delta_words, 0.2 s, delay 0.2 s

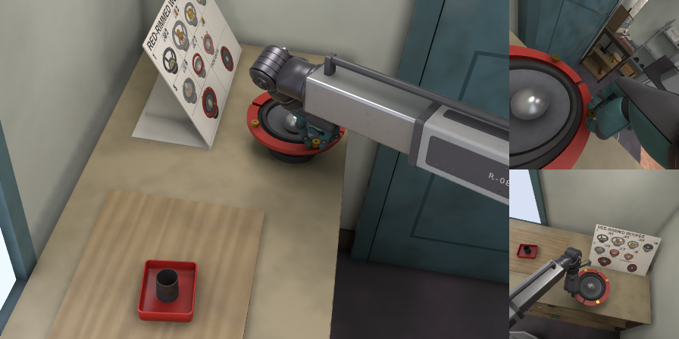R 195 945 1072, 1 100 0, 100 -1 4, 13, tips 15 33 122, 24 62 122, 7 61 122, -8 29 64, -17 30 57. Base. Camera 1059, 5 70 72, 100 -7 0

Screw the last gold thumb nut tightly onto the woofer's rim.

R right 0 tipaway 0 open 7t500496500i500501500m500503500r500500499l501500500 B500500500
